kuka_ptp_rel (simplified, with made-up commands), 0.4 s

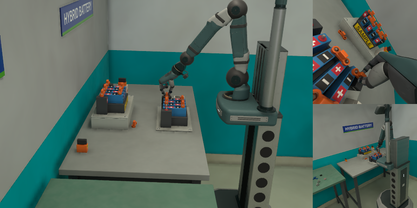R joints 18 0 145 0 -20, 420 -111 126, -6 -20 -98, 100 -2 -5, 3, tips 15 33 124, 17 57 125, 7 45 63. Torso joints 582. Base. Camera 431 1874 798, 2 -94 -35, -100 -3 3

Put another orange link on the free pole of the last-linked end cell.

PTP_REL {A1 -0.03, A2 -0.01, A3 0.07, A4 -0.08, A5 0.02}
GRIP(7.8)
SET_thumb({thumb_x 0.1, thumb_y -3.0, thumb_z -0.2})
SET_index({index_x -0.3, index_y 3.0, index_z -0.5})
